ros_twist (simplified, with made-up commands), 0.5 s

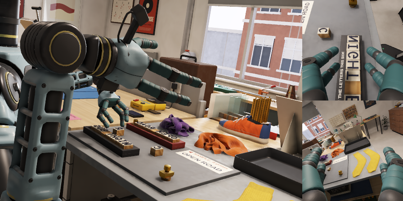R 383 -293 397, 85 51 -12, 44 -82 -37, 112, tips 19 -66 131, 19 66 131, -19 66 131, -19 -66 131. L 388 390 112, 33 -65 -68, -89 -45 0, 51, tips 19 34 131, 19 -34 131, -19 -34 131, -19 34 131. Base. Camera 232 -885 458, 21 96 -19, 97 -19 13

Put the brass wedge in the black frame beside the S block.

right_twist: {linear: {x: 0.000, y: 0.000, z: 0.000}, angular: {x: 0.00, y: 0.00, z: 0.00}}
right_gripper: {position: 0.112}
right_thumb: {thumb_x: 0.000, thumb_y: 0.000, thumb_z: 0.000}
right_index: {index_x: 0.000, index_y: 0.000, index_z: 0.000}
right_middle: {middle_x: 0.000, middle_y: 0.000, middle_z: 0.000}
right_ring: {ring_x: 0.000, ring_y: 0.000, ring_z: 0.000}
left_twist: {linear: {x: 0.106, y: -0.210, z: -0.001}, angular: {x: 0.01, y: 0.01, z: 0.04}}
left_gripper: {position: 0.052}
left_thumb: {thumb_x: 0.000, thumb_y: 0.000, thumb_z: 0.000}
left_index: {index_x: 0.000, index_y: 0.000, index_z: 0.000}
left_middle: {middle_x: 0.000, middle_y: 0.000, middle_z: 0.000}
left_ring: {ring_x: 0.000, ring_y: 0.000, ring_z: 0.000}
cmd_vel: {linear: {x: 0.000, y: 0.000}, angular: {z: 0.000}}
